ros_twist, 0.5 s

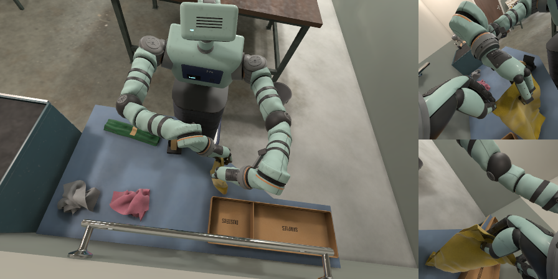R 564 125 215, 12 15 -98, -7 99 14, 0, tips 13 36 102, 18 47 105, 4 48 104. L 628 128 254, -17 0 -98, -3 100 0, 0, tips 13 -36 102, 17 -45 104, 3 -46 104. Base. Camera 810 32 875, -44 5 -90, -11 99 11

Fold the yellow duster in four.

right_twist: {linear: {x: 0.001, y: 0.058, z: 0.053}, angular: {x: 0.00, y: 0.00, z: 0.00}}
right_gripper: {position: 0.000}
right_thumb: {thumb_x: 0.000, thumb_y: 0.000, thumb_z: 0.000}
right_index: {index_x: 0.000, index_y: 0.000, index_z: 0.000}
right_middle: {middle_x: 0.000, middle_y: 0.000, middle_z: 0.000}
left_twist: {linear: {x: 0.002, y: 0.058, z: 0.057}, angular: {x: 0.00, y: 0.00, z: 0.00}}
left_gripper: {position: 0.000}
left_thumb: {thumb_x: 0.000, thumb_y: 0.000, thumb_z: 0.000}
left_index: {index_x: 0.000, index_y: 0.000, index_z: 0.000}
left_middle: {middle_x: 0.000, middle_y: 0.000, middle_z: 0.000}
cmd_vel: {linear: {x: 0.000, y: 0.000}, angular: {z: 0.000}}
